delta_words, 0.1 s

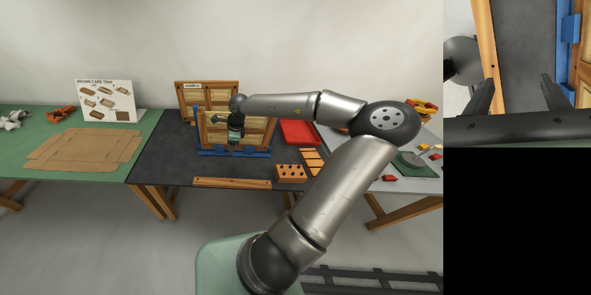R 42 503 473, -9 100 0, 5 0 100, 63. Base. Head -9 47. Camera 706, 0 73 68, 100 0 0

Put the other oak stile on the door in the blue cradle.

R right 19 down 36 near 33 tipright 2 B500500500
